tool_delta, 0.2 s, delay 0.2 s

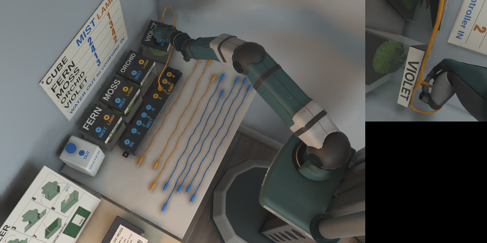R -63 1216 922, 0 44 90, -100 -5 3, 1, tips 16 35 106, 19 56 108, 7 45 62. Base. Camera 1361, 1 93 37, 100 -2 0

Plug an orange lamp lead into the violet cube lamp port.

R499499499500500500515t500489501i499513499m500499504 B500500500
